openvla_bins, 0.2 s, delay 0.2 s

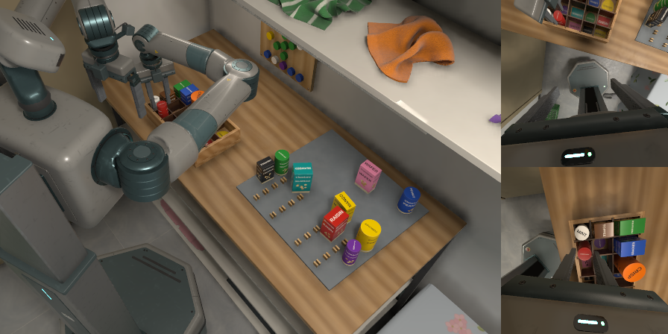R -317 -232 1527, 0 62 78, 91 -32 26, 42. L -359 -174 1203, -1 62 78, 89 37 -28, 128. Base. Camera 1177, 0 -62 -79

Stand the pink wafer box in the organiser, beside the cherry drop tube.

158 137 120 128 126 125 99 128 128 128 128 128 128 255 128 128 128
